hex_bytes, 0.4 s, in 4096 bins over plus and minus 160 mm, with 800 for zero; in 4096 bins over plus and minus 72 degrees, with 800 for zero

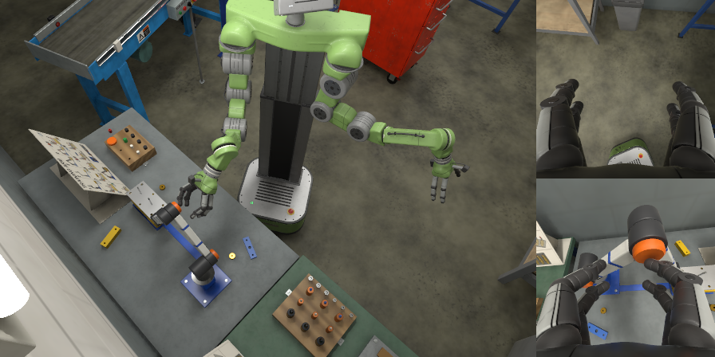R -234 1166 555, -49 64 -59, -71 9 70, 52, tips 18 -34 147, 18 34 146, -18 34 147, -18 -33 146. L 767 1244 714, 42 87 -27, -61 5 -79, 126, tips 18 74 147, 18 -74 147, -18 -74 147, -18 74 147. Base. Camera 1505, 3 86 51, 100 -4 0

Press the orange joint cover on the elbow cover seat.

7B88426847EE80286C8F580D7F180080081880E80081080A8007E180F8018197FE8008008000008008008008008008008008008008008008008077FD7FF
